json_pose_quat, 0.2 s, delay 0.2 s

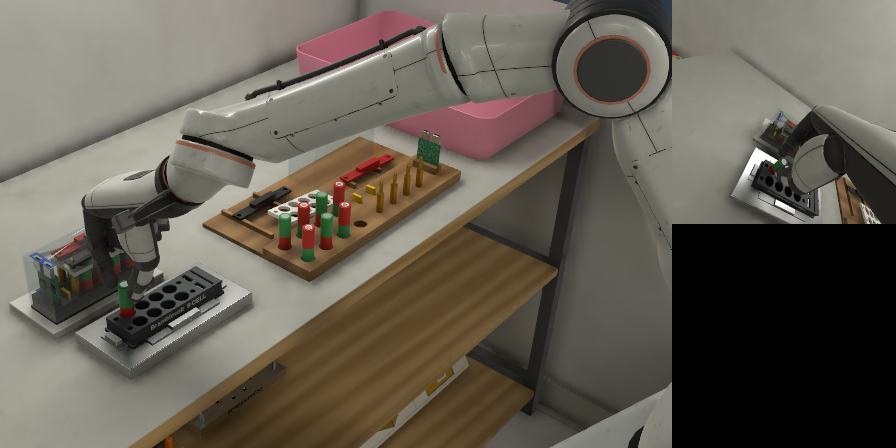R 621 456 874, 8 5 -100, 96 27 9, 6, tips 16 50 176, 23 91 178, 9 64 89, -14 61 79, -31 60 73. Camera -343 787 1604, 70 -47 -54, -54 -84 4
{"arm": {"position": [0.621, 0.456, 0.874], "rotation": [0.018, 0.604, 0.795, 0.045], "gripper": 0.006, "thumb": [0.016, 0.050, 0.176], "index": [0.023, 0.091, 0.178], "middle": [0.009, 0.064, 0.089], "ring": [-0.014, 0.061, 0.079], "little": [-0.031, 0.060, 0.073]}}

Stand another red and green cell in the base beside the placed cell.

{"arm": {"position": [0.621, 0.456, 0.876], "gripper": 0.012, "thumb": [0.020, 0.043, 0.176], "index": [0.022, 0.090, 0.178], "middle": [0.009, 0.062, 0.097], "ring": [-0.014, 0.059, 0.090], "little": [-0.030, 0.057, 0.081]}}
